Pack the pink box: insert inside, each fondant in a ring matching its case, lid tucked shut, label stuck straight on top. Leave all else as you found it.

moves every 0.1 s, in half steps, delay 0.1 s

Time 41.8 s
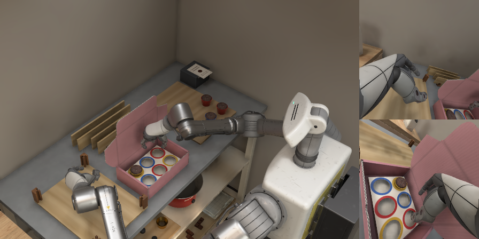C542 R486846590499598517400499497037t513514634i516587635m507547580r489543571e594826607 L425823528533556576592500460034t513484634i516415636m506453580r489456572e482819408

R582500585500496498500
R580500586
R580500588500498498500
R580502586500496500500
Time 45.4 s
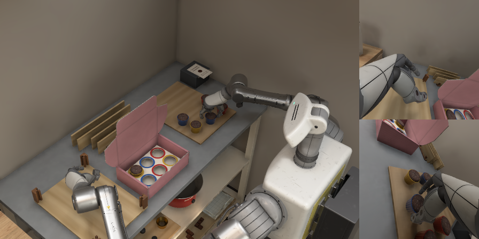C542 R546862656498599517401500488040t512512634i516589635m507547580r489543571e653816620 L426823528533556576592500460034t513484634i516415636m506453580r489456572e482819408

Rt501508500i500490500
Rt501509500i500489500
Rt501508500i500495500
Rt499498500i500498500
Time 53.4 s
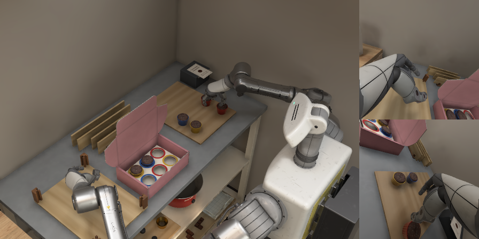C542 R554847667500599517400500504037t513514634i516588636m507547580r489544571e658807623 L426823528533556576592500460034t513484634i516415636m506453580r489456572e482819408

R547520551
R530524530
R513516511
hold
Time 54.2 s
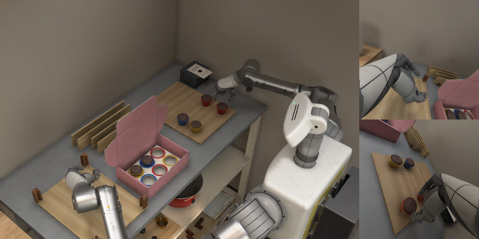C542 R561852675501599517400500505037t513514634i516587636m507547580r489544571e661806622 L426823528533556576592500460034t513484634i516415636m506453580r489456572e482819408

R499498496
hold
hold
hold
R501522496t499496500i500504500
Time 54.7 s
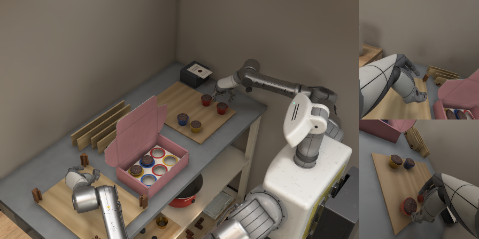C542 R561852675501599517400500505037t513514634i516587636m507547580r489544571e661806622 L426823528533556576592500460034t513484634i516415636m506453580r489456572e482819408

R501544494
R501552494
R501542498t500499500
R501524498
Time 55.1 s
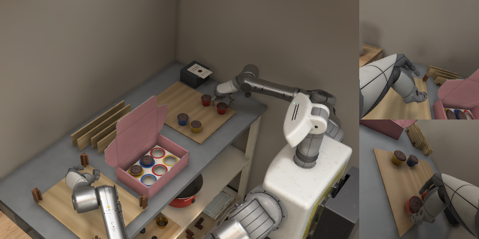C542 R561861674501599517400500505042t512511634i516591636m507547580r489544571e660811621 L426823528533556576592500460034t513484634i516415636m506453580r489456572e482819408

hold
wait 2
R502498500
Ri500498500
Rt501504500i501495500
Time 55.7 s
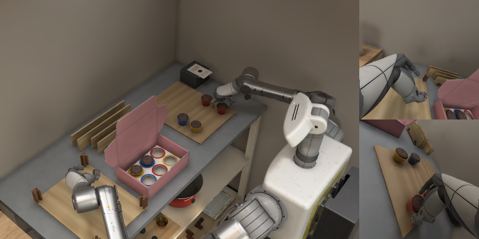C542 R561862674501599517400500505042t512511634i516591636m507547580r489544571e660812620 L426823528533556576592500460034t513484634i516415636m506453580r489456572e482819408

Rt501507500i500491500
Rt501509500i500490500
Rt501508500i500489500
Rt499498500i500498500
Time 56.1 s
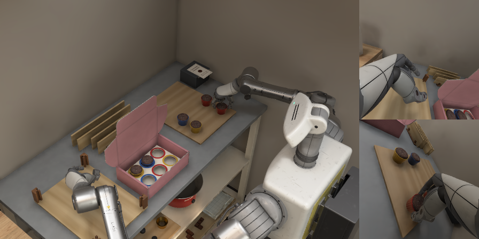C542 R561862674501599517400500505032t513516635i516582636m507547580r489544571e660812621 L426823528533556576592500460034t513484634i516415636m506453580r489456572e482819408

Rt500500499i501495499m500500499r500500499
Rt500502499m500500496r500500497
R501486498t500506499i500494499
R501464498m500500496r500500497
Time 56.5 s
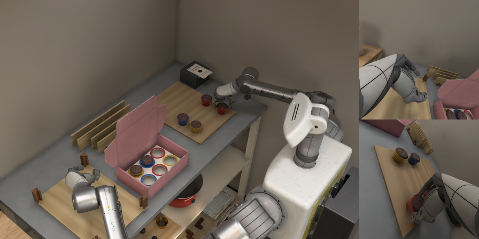C542 R561862674501599517400500505033t513515634i516580635m507547577r489544568e660811621 L426823528533556576592500460034t513484634i516415636m506453580r489456572e482819408

R497438495m500500497r500500497
R490418484m500500497r500501497
R473424465
R452446444500496500500
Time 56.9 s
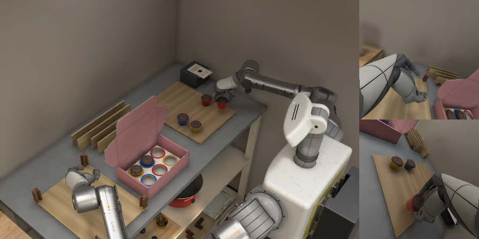C542 R558848671501598517400500505032t513515634i516580635m507547574r489544565e660806623 L426823528533556576592500460034t513484634i516415636m506453580r489456572e482819408

R433472425
R427484419500494500500
R427490417500494500500
R426492415499494502500
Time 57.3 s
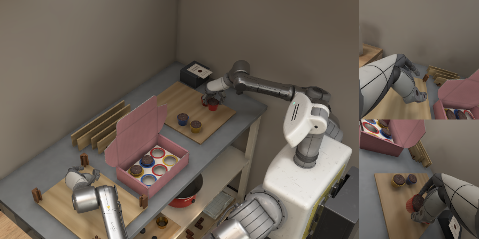C542 R544844656501598518400501501032t513515634i516580635m507547573r489545565e652809624 L425823528533556576592500460034t513484634i516415636m506453580r489456572e482819408

R427492417499494502500
R427492417
R427492417500494500500
R427492417500494500500
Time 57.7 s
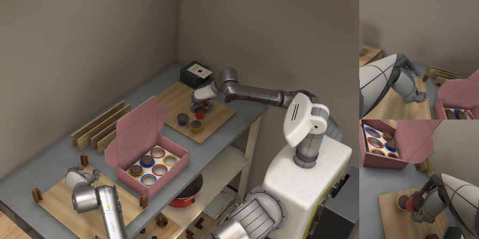C542 R528843639500599517400500498032t513515634i516580635m507547573r489545565e639814623 L426823528533556576592500460034t513484634i516415636m506453580r489456572e482819408

R427492417500494500500
R427492417500494502500
R429492416500494502500
R429492416
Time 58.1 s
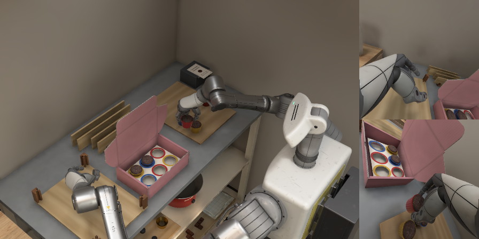C542 R511841620499598518400500493032t513515634i516580635m507547573r489545565e623817621 L425823528533556576592500460034t513484634i516415636m506453580r489456572e482819408

R429492418500496500500
R427492419500494500500
R427496419499494502500
R428504422499494502500
